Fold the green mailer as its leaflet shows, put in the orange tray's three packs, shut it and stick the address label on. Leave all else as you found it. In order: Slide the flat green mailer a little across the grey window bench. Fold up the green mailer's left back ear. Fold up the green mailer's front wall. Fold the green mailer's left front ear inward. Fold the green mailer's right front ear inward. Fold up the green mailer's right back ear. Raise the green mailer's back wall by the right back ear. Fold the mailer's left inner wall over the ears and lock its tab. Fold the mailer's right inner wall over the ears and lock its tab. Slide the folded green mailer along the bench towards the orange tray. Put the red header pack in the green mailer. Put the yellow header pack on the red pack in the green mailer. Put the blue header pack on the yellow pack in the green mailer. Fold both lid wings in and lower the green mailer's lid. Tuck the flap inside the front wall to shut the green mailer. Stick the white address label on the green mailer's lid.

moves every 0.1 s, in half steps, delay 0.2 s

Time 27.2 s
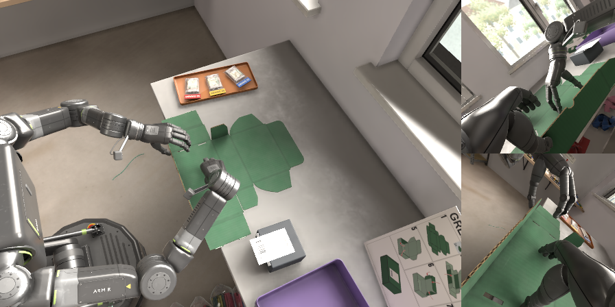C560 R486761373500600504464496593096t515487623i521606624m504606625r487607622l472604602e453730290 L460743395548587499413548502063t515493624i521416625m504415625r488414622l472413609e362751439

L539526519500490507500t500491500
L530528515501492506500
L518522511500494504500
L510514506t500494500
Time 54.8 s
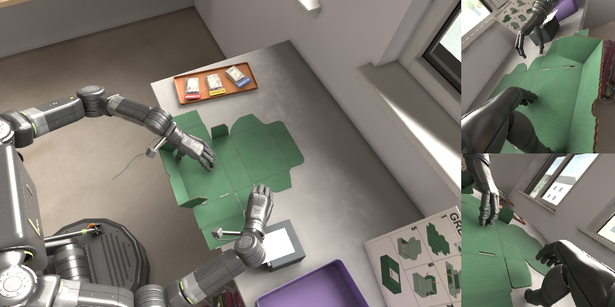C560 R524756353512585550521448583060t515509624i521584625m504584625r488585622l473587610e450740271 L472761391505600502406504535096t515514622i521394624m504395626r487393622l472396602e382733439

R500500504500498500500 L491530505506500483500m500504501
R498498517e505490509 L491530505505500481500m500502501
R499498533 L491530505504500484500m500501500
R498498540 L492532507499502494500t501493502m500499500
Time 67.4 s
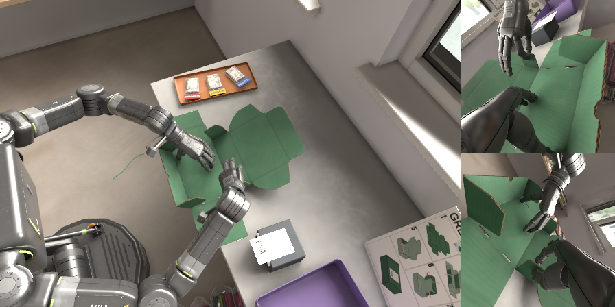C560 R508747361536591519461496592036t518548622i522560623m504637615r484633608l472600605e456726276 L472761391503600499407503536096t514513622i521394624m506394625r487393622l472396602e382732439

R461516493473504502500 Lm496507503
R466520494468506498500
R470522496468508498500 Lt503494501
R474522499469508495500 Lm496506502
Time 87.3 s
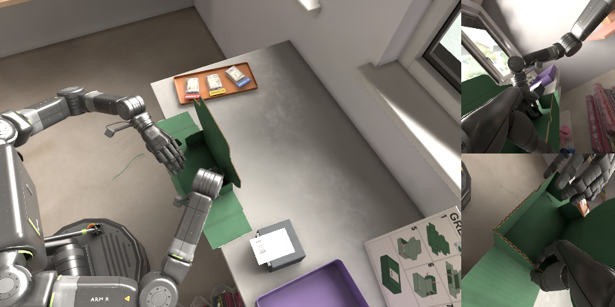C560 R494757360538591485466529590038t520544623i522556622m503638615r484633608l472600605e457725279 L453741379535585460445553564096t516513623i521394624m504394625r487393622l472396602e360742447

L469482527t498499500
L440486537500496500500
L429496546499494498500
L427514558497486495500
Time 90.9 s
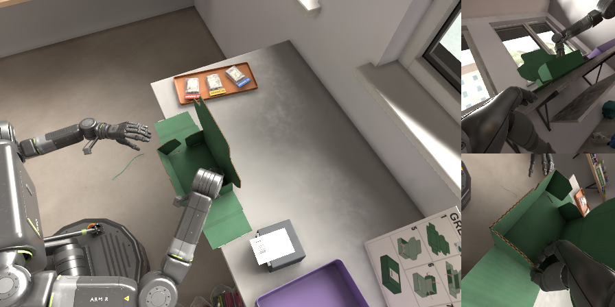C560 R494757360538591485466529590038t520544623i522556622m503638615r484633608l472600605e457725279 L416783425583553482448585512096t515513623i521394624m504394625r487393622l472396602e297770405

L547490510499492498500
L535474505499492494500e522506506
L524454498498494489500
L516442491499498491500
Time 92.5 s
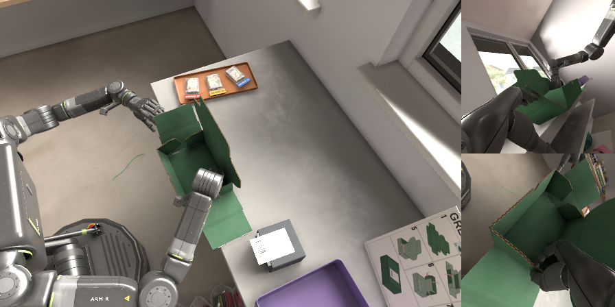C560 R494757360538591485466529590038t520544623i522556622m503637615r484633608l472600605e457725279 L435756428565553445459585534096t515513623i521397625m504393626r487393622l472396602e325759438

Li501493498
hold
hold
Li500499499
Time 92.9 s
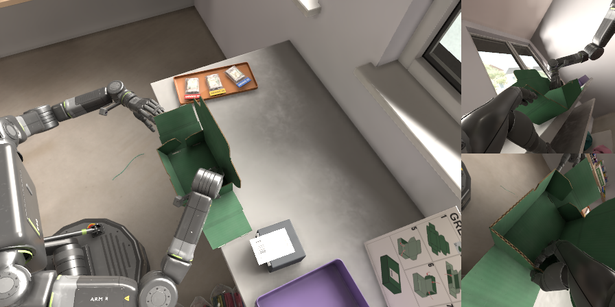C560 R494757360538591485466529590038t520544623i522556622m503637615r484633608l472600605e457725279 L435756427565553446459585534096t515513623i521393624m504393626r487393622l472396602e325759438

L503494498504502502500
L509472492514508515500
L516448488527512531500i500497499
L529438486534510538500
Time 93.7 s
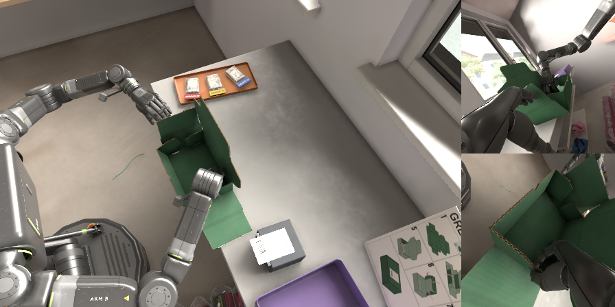C560 R494757360538591485466529590038t520544623i522556622m503637615r484633608l472600605e457725279 L439746425546577456444564554096t515512623i521393624m504393626r487393622l472396602e332742451

L524480454509452516500
L517490453505448509500i501499500m501500500
L511496455503446505500
L507502457500442504500
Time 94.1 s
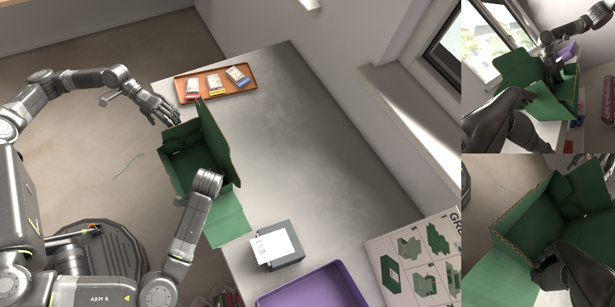C560 R494757360538591485466529590038t520544623i522556622m503637615r484633608l472600605e457725279 L445740418539589477423546544096t515512623i521393624m503393626r487393622l472396602e336731457

L510504457499440503500
L514506460501438502500
L515506459501436502500
L516508460501436502500
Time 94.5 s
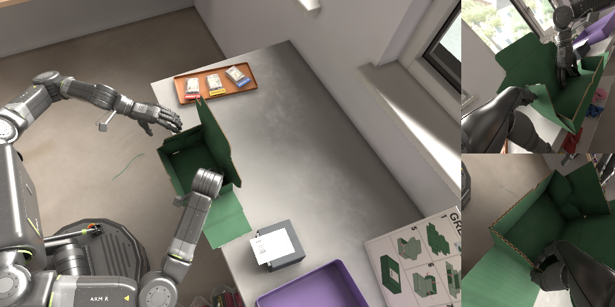C560 R494757360538591485466529590038t519544623i522556622m503637615r484633608l472600605e457725279 L446740410543590495410543510096t515512623i520394624m504393626r487393622l472396602e342735455

L516510460500438500500i502499500
L520510470503448501500
L526508485505462504500
L532508500506478506500i503500500
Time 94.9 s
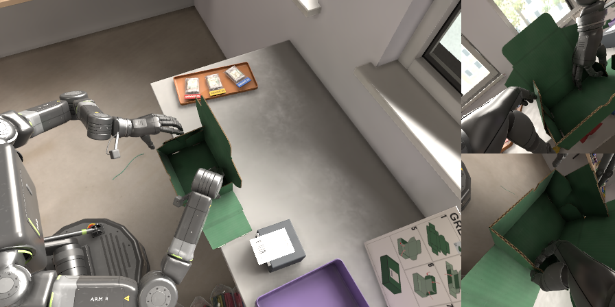C560 R494757360538591485466529590038t519544623i522556622m503637615r484633608l472600605e457725279 L449740402542590514416544470096t515512623i520393624m504393626r487393622l472396602e364746442

L535508508506490506500i503501501
L534512506506502518500t501498501
L533516497505516532500
L532522491504524546500e540466493
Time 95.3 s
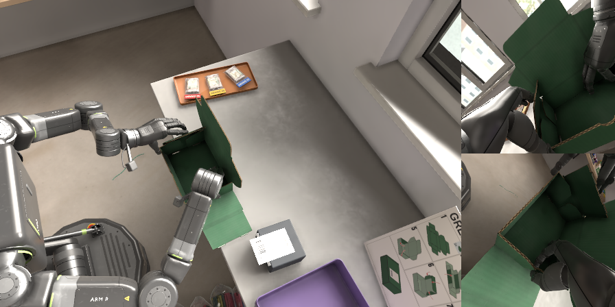C560 R494757360538591485466529590038t519544623i522556622m503638615r484633608l472600605e457725279 L454741402538589525423546456096t514514622i520394624m504393626r487393622l472396602e375748434

L528526488504524555500t502497501i503501501e549460488
L514524496506528550500
L495518507504538535500i503502501
L479512519497548515500t501497502
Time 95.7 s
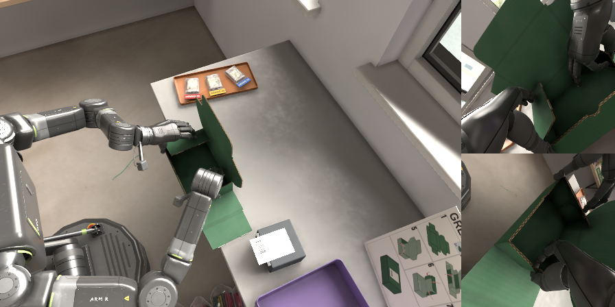C560 R494757360538591485466529590038t519544623i522556622m503638615r484633608l472600605e456725279 L459743400517595525408525468096t514514622i521393624m504393626r487393622l472396602e383741432

L471510526491556505500t499497501m500502500
L475512528486560499500i500503500
L482514529482562497500t499501500i499503501m500504501
L487516526481560495500t499502500m501504501
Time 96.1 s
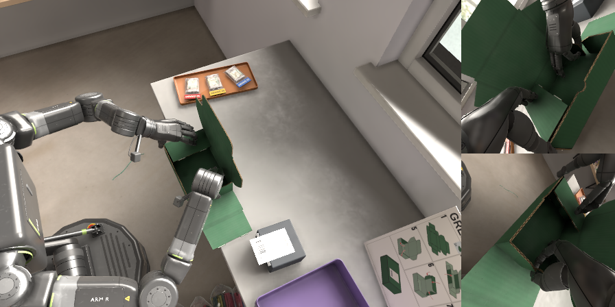C560 R494757360538591485466529589038t519544623i522556621m503638615r484633608l472600605e457725279 L457745403512597522401513499096t517510624i524393624m504391625r487393622l472396602e377739439

L492516526479560496500i499503501m501505501
L498516524480560498500
L505514525482560497500m502506501
L509516523482560497500t500501500i499502500m502506501
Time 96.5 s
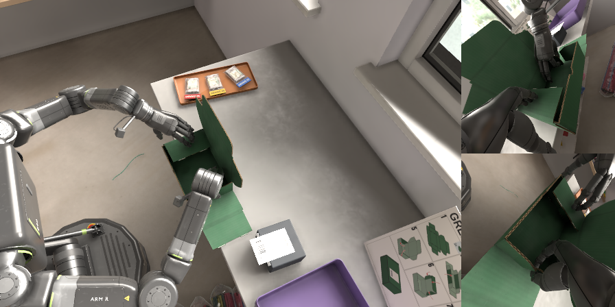C560 R494757360538591485466529590038t519544623i522556622m503638615r484633608l472600605e457725279 L455747407523597503410520539096t515511623i522394624m503391625r487393622l472396602e361740447

L509516520482562497500
L511516519482562497500i499503501
L511516519484562496500i500504501
L508512514487546498500i500506502m501505501
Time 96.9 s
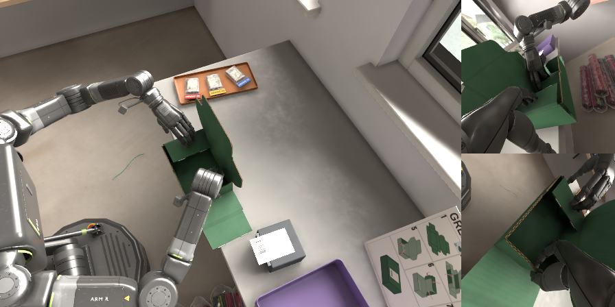C560 R494757360538591485466529590038t519544623i522556622m503638615r484633608l472600605e457725279 L456748411523595481434530569096t515513623i521395624m504393625r487393622l472396602e362740447

L503508505494524501500i500508502
Li500510503m501504501
L496508500501502502500i500510503
Li501510503m501502501
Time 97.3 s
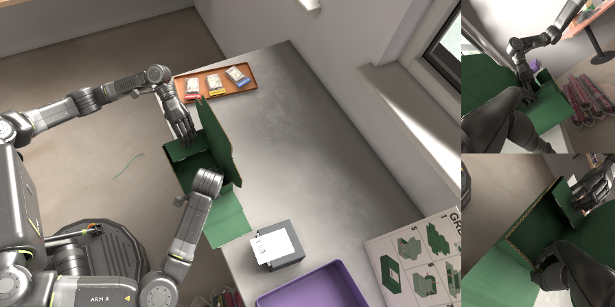C560 R494757360538591485466529590038t519544623i522556621m503638615r484633608l472600605e457725279 L458749413517592466459538583096t515513623i520396624m504395625r487393622l472396602e372739443

Li501510502
Lm501500501
hold
L497506502t500497501i501506502m500499500r500503500l500502501
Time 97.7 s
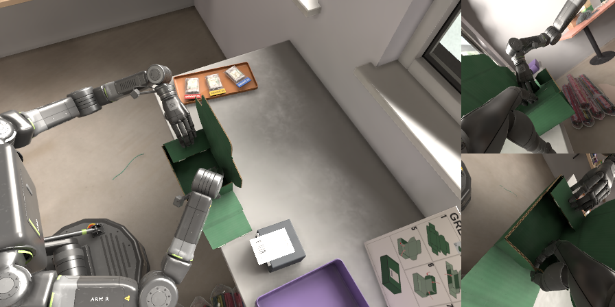C560 R494757360538591485466529590038t519544623i522556621m503638615r484633608l472600605e457725279 L458749412517593466459538583096t515512623i520399626m505396626r487393622l472396602e372739443

L500504496t500491502i501501501m499498499r500509500l501506503
L502502492t500489501i501500500r500511500l501508504
L505500485t500488500i501499499r500511500
L507498484t500490500i500498500r500511500l500505502
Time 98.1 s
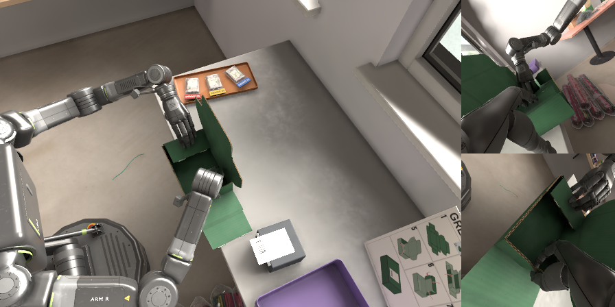C560 R494757360538591485466529589038t519544623i522556622m503638615r484633608l472600605e457725279 L458749412517593466459538583095t515507624i520399626m505395626r488400622l472399604e372739443

L506498483t499489500i500496499r500511500l500507503
L507498484t499487500r500498500l500511503
L507498484t500488500l500515502
L507496484t500489500l500513501
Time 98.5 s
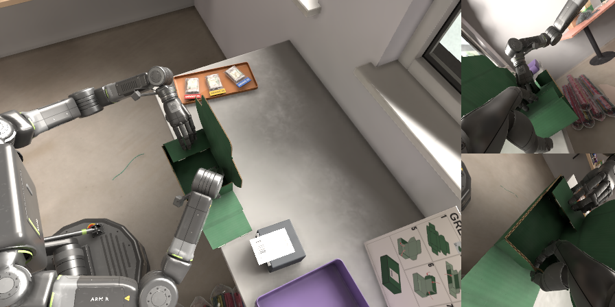C560 R494757360538591485466529590038t519544623i522556622m503638615r484633608l472600605e457725279 L460748409517593466459537583083t515493625i521397625m504394625r487412622l472407608e373739442

L507494484t501497500i500504501m500502500r500494500l500487496
L507496484503500501500t501486498i500512503m500507501r500496500l500482496
L505508485517500509500t502472492i500520503m500513500r500501500
L506520487530500515500t500503500i500500499m500501500r500502500l500507502
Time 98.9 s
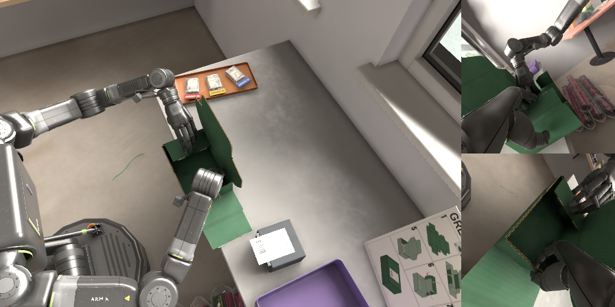C560 R494757360538591485466529590038t519544623i522556622m503638615r484633608l472600605e457725279 L461748406516593467459537584070t515482625i521399626m504395625r487404622l472412609e375739441

L507526484533500518500i500502498m500503499r500508500l500519503
L506534483533502518500i500492498m500505499r500511500l500520503
L506536490530500515500m500511500r500511500
L502532496525500511500t500502500m500512500r500498500
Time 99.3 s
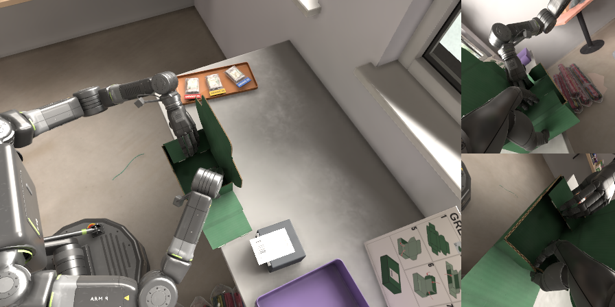C560 R494757360538591485466529590038t519544623i522556622m503637615r484633608l472600605e456725279 L462751404507599485457516589064t515482624i521405625m504402625r487408622l472417609e379735440

L500520500514500508500t500502500m500512500
Lt500499500i500503501m500501500r500497500l500497500
Lt500493499i500506501m499500500l500484499
Lt500491499i500506501m500500499r500501500l500485499
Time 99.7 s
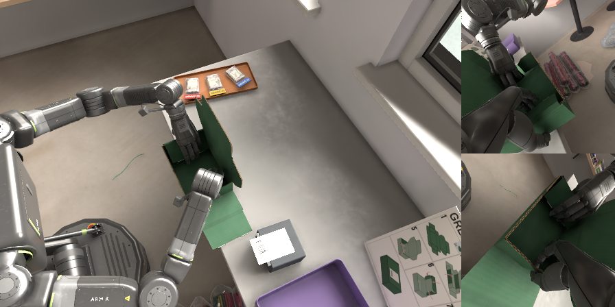C560 R494757360538591485466529590038t519544623i522556621m503638615r484633608l472600605e457725279 L462757404500600500457500590064t515485624i521399625m504413625r487409622l472424610e383732438

Lt500491499i500505501m500503500r500501500
Lt500491499i500504501m500505500l501500500
Lt501491499i500504500
L499498498t501490499m500506500r500503500
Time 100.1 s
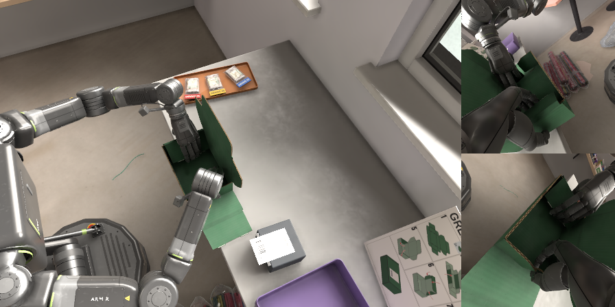C560 R494757360538591485466529589038t519544623i522556622m503638615r484633608l472600605e457725279 L462757404499600500457500590058t515481624i521406627m504411625r487409622l472409609e383732438

Lt501489498i500503500m500506499
Lt501487498i500503500m500507499
Lt501486497i500504500m500508499r500504500
Lt501485497i500504500
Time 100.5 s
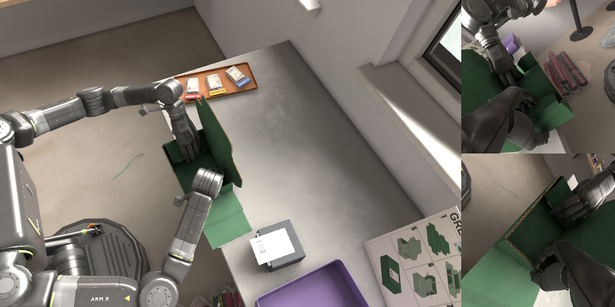C560 R494757360538591485466529589038t519544623i522556622m503638615r484633608l472600605e457725279 L462757404499600500457500590055t515480624i521409627m504412626r487410622l473411609e383732438

Lt502483497i500505500m501508499
L501496497t502482496i500505500m501508499r500504500l500501500
Lt502480495i500505500m501509498
L500496496499500498500t502479495i500506500r501504500
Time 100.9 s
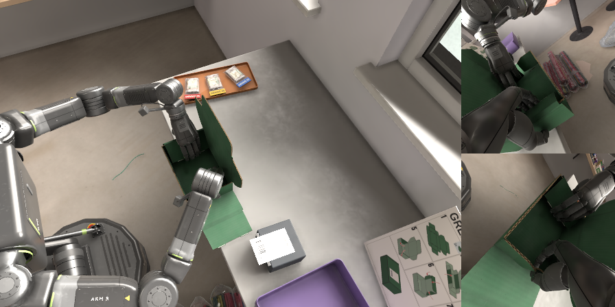C560 R494757360538591485466529589038t519544623i522556622m503637615r484633608l472600605e457725279 L462757404499600500457499590052t515479624i521412626m504414626r487411622l473411609e383732438

Lt502478494i500506500m500509498r501505500l500501500
Lt502477494i500507500m500509498
Lt502476494m500510498l500502500
Lt502476493i500507500r500505500
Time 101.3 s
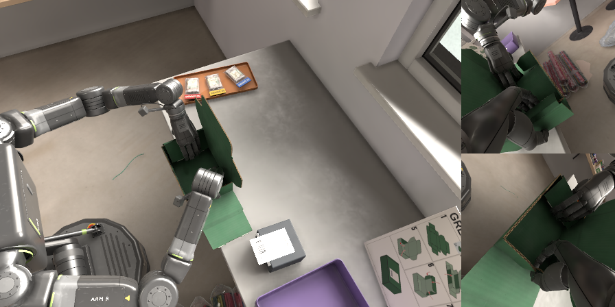C560 R494757360538591485466529589038t519544623i522556622m504637615r484633608l472600605e457725279 L462757404499600501457499590049t515478624i521413626m504415625r488412622l473412609e383732438

Lt503475493i500507500
Lt503473492i500508500l500501500
hold
Lt503472491i499508500m500510498r500505499
